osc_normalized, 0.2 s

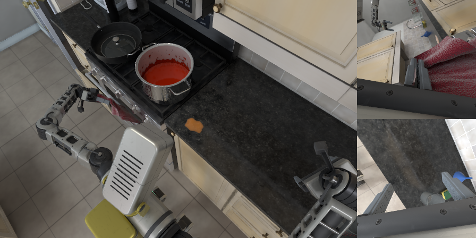R 470 -369 1324, 46 20 -86, 87 -31 39, 99. L 260 496 1037, 36 -93 2, 52 19 -84, 2. Camera 68 -254 1996, 33 38 -86, 70 -71 -5

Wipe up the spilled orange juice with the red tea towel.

[-0.007, 0.015, -0.042, 0.024, 0.009, -0.026, -0.80, 0.019, -0.003, 0.010, -0.028, 0.098, -0.009, 1.00]
